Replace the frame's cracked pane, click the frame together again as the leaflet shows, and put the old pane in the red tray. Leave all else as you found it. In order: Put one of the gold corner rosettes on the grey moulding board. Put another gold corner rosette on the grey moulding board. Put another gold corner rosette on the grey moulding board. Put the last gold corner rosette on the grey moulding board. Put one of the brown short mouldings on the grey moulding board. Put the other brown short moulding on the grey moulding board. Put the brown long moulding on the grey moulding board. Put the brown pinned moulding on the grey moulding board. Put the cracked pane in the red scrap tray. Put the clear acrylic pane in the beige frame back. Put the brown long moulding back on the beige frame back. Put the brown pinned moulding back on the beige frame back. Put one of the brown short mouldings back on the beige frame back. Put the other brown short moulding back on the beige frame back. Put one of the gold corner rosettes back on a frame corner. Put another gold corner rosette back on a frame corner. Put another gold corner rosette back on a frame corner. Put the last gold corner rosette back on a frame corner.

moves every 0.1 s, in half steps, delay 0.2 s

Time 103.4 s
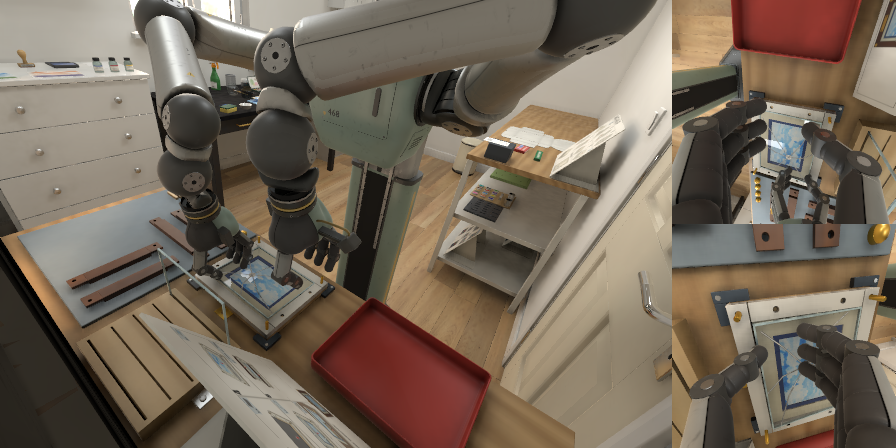C533 R454607370513598518559478578030t500474646i523522646m500522646r477522647e421507422 L497584345517596522443528423035t500528645i523474646m500475647r477474647e555486339

R510468517489500508500 L472498505508500494500
R511468519490500507500t500511497 L469500515507500495500
R512468521490498507500e496472515 L465502523e448504517
R515470524491498509500 L464506528e452496522
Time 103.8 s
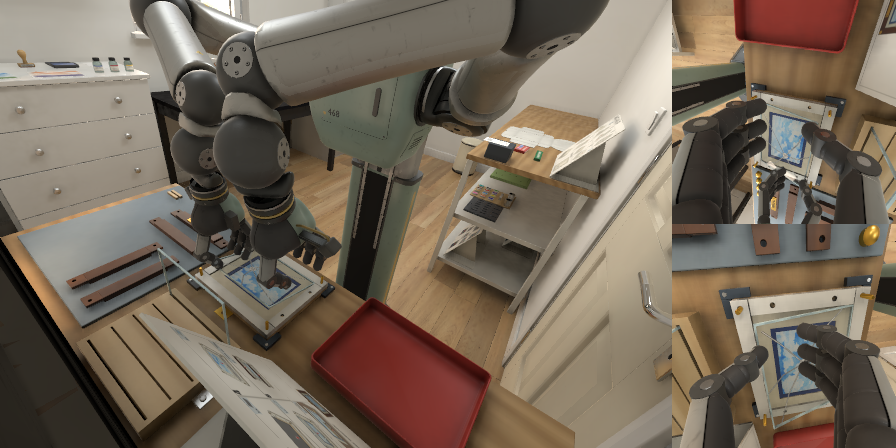C533 R455601372507599509560488579030t500474645i523522646m500522646r477522647e418502426 L492584345521593529444536425036t500528645i523474646m500475647r477474647e546487341

R516472526491500509500t500511497 L463506531500500500500e456498521
R517476524490500507500 L464506533
R517478524490500507500 L465508530
R515484524493500505500 L471514525
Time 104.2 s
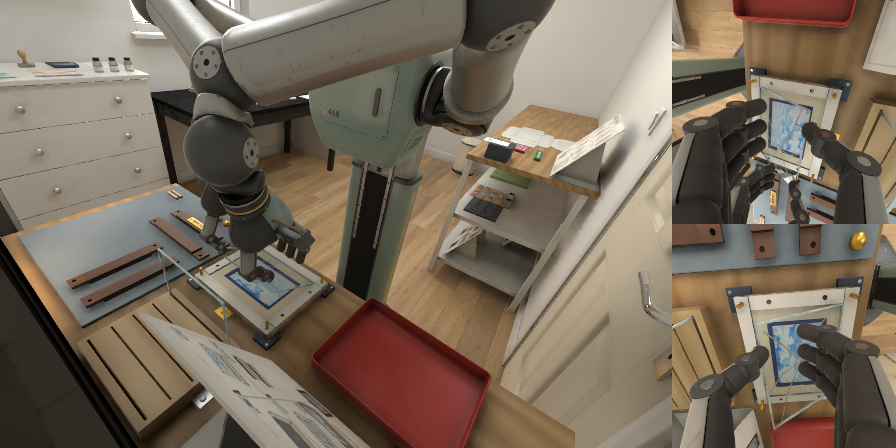C533 R457595374501600501560499580029t500475645i523522646m500522646r477522647e417496430 L484585350522593530445538426036t500528645i523474646m500475647r477474647e537487345

R512490521497500502500 L480518517
R510496515500500503500 L490514510
Rt500511497 L497506507
hold
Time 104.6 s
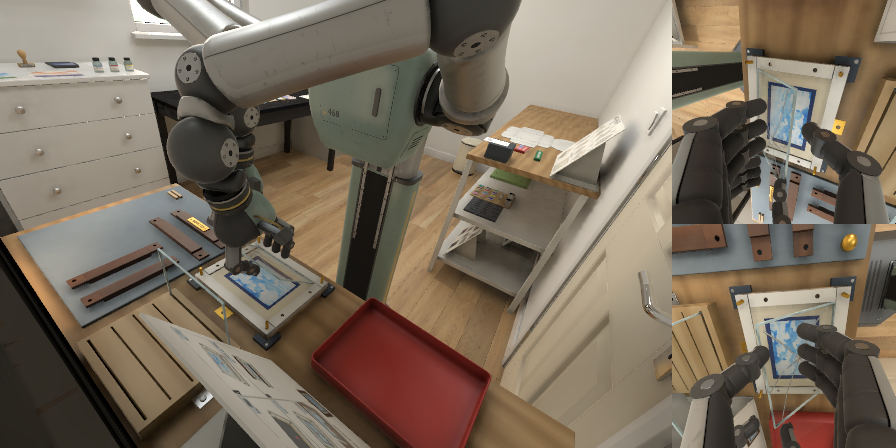C533 R460590378496600494560508580028t500476645i523522646m500522646r477522647e417492433 L477588355522593530445538426036t500528645i523474646m500475647r477474647e531490346

hold
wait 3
L504498502
R504504509
hold
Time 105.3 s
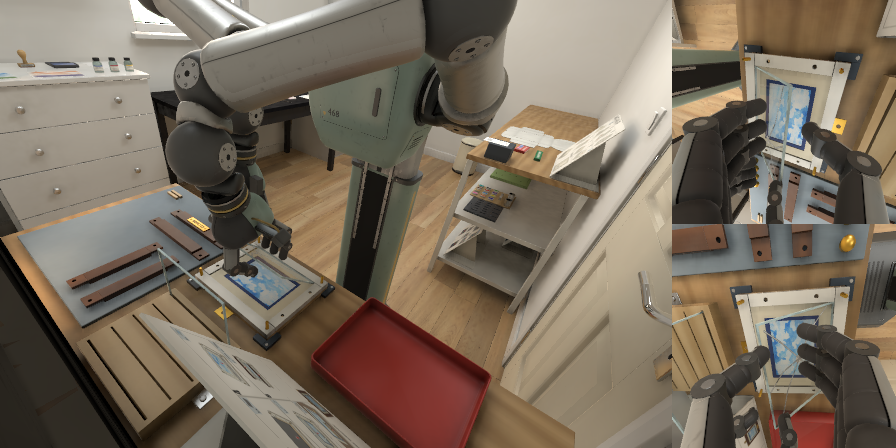C533 R460590378495600494560508579028t500476645i523522646m500522646r477522647e417492432 L477589355522593530444538426036t500528645i523474646m500475647r477474647e531490346

hold
L508520514t500498500i500502500m500502500r500502500
Rt500510496 L513538522t500495500i500505500m500505500r500505500
L512534516
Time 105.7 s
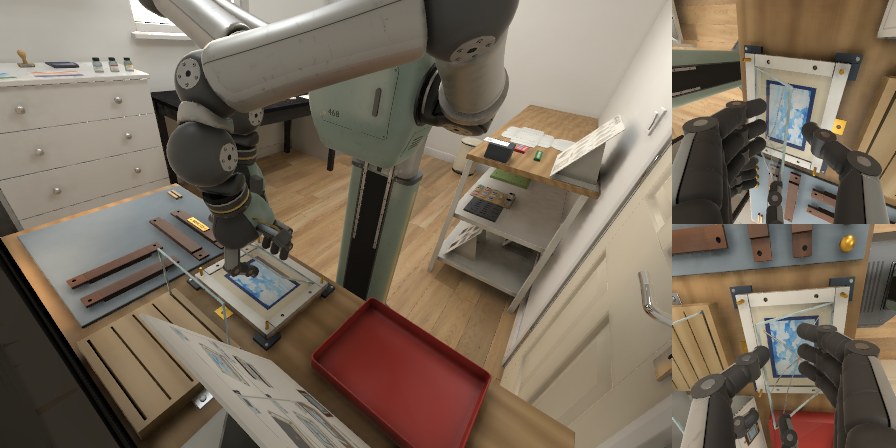C533 R460590378495600494560508579028t500476645i523522646m500522646r477522647e417492432 L477589355522593530444537426036t500528645i523474646m500475647r477474647e531490346

L507518507t500495500i500505500m500505500r500505500
Rt500510497 Lt500495500i500505500m500505500r500505500
R504504509 Lt500495500i500505500m500505500r500505500
L502498503t500495500i500505500m500505500r500505500
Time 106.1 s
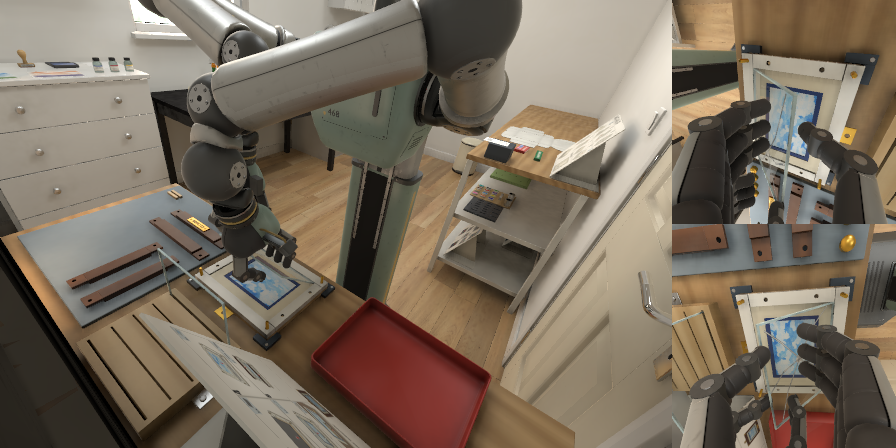C533 R460590378495600494560508579027t500477644i523522646m500522646r477522647e417492432 L479595358522593530444538426027t500523645i523479646m500479647r477479646e532494344

Rt500509498 Lt500495500i500505500m500505500r500505500
Lt500495500i500505500m500505500r500505500
Lt500495500i500505500m500505500r500505500
Rt500509498 Lt500495500i500505500m500505500r500505500
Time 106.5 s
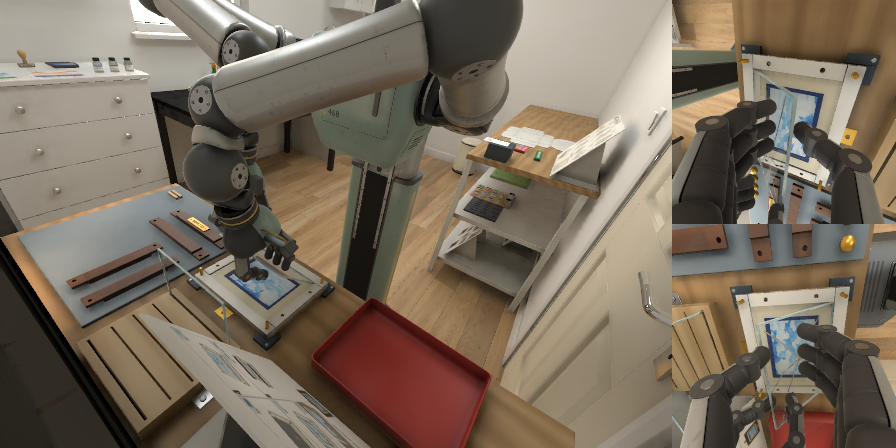C533 R460590378495600494560508579027t500477644i523522646m500522646r477522647e417492432 L479596358522593530444538426016t500518645i523484647m500485647r477484647e532494344

Lt500495500i500505500m500505500r500505500
Rt500509498 Lt500495500i500505500m500505500r500505500
Lt500495500i500505500m500501500r500505500
Lt500498499i500501499m500502499r500501499
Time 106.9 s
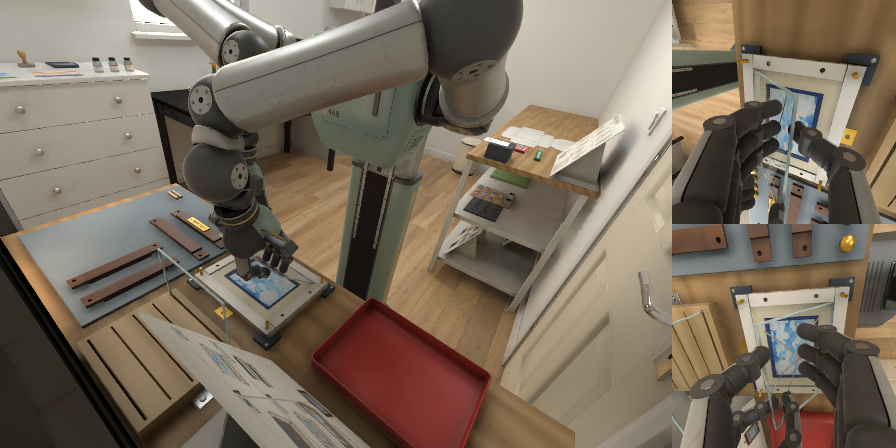C533 R460590378495600494560508579028t500476645i523522646m500522646r477522647e417492432 L479596358522593530444538426006t500513645i523489647m500490647r477489647e532494344

Lt500492496i500504498m500504498r500504498
Rt500510498 Lt500487494i500506497m500508497r500506497
Lt500486493i500508497m500508497r500508497
Lm500508497
Lt500486494i500508497m500508497r500508497
hold
Lt500486493
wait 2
R494494502
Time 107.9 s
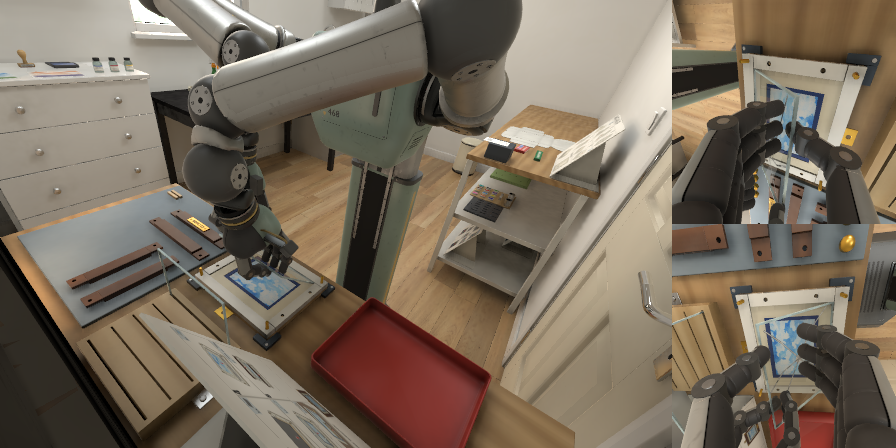C533 R460590378495600494560508579028t500477645i523522646m500522646r477522647e417492433 L479596358522593531445538426001t500510645i523492646m500492647r477492646e532494344

R480482497503498498500e503480510 L501496502
R462468498507500495500t500506498e499462526
R446456499510500490500t500496501e492468530 L502494503
R439452494514500488500t500492501 L509480513497500502500
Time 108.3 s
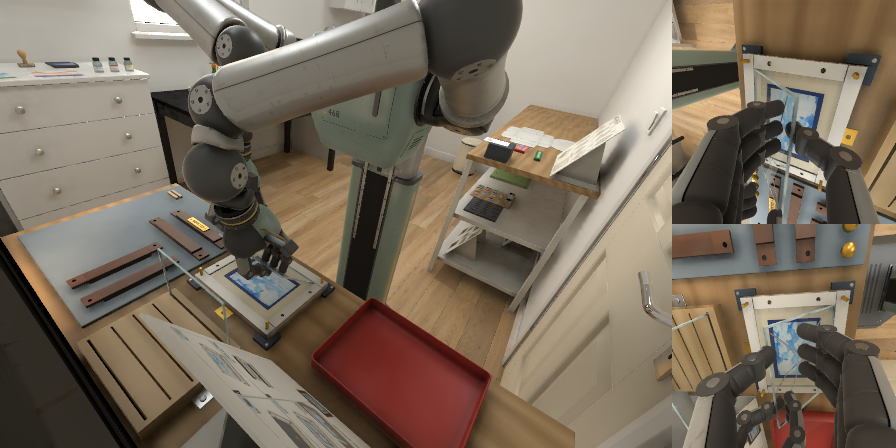C533 R457587377496600495560506580020t500484643i523522646m500522646r477522647e417490434 L479595358522593531445538426001t500510645i523492646m500492647r477492646e532494344

R440454481515502490500t500492502e512476506 L519464523493500505500
R463466462e535474480 L531450527489500508500
R493482449504500499500e543490460 L540442525484500512500
R507492444e544504452 L550438516479500515500
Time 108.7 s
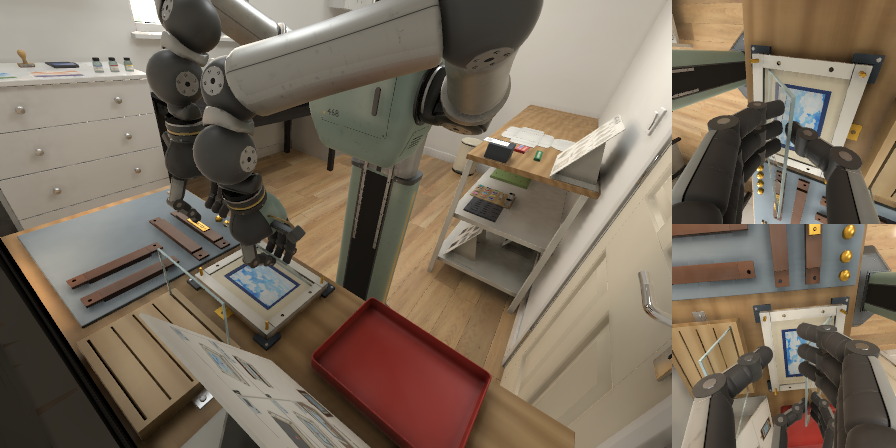C533 R444578374504600504560494579026t500478644i523522646m500522646r477522647e417484439 L482590361520594527444534425000t500509644i523492646m500492646r477492646e536491343

R509498444500500500500e541510451 L560444502477500516500t500490496i500509496m500508497
R510500444 L566464473482500516500
R508500445 L572486446486502512500
R508500445 L576498431487502509500e597502492
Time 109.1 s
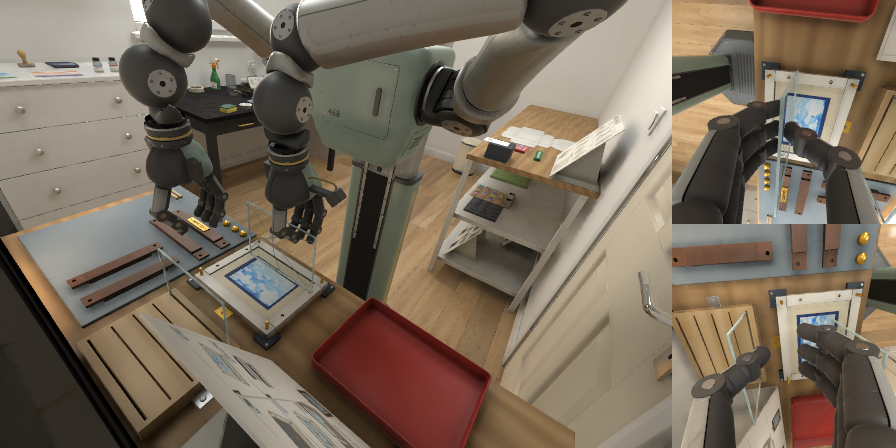C533 R445576360505600506560492580027t500477645i523522646m500522646r477522647e428483427 L495578361508599511441513421000t500508643i523492647m500492647r477492647e559481341

R509498444 L578500427487502509500e598506497
R509498447 L578500427485502510500m500509496r500509496e602516499
R509500450 L580500429485502510500e603524503
R507510461 L578500430487502509500e599530508
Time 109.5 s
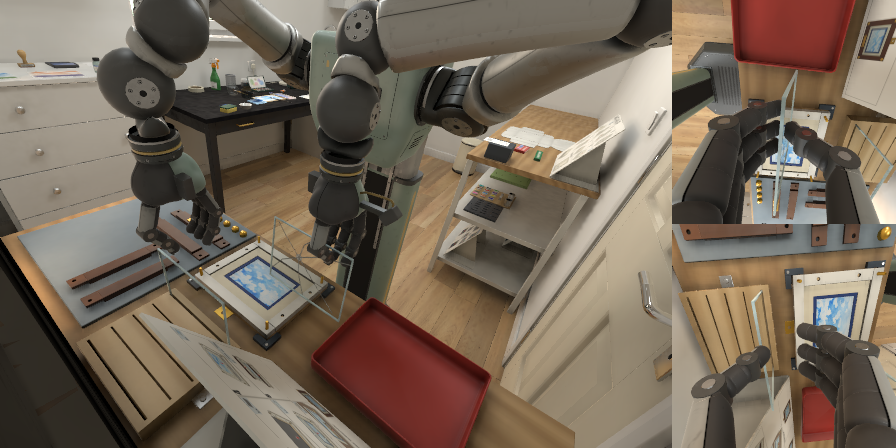C533 R447576348504600506560492580027t500477645i523522646m500522646r477522647e438487418 L511578345500600501439501421000t500508643i523492646m500492647r477492647e582483340

R503518476 L577500428485502510500e598536514
R499514491 L575500430484502509500
L575500430484500509500
L577498428485500510500
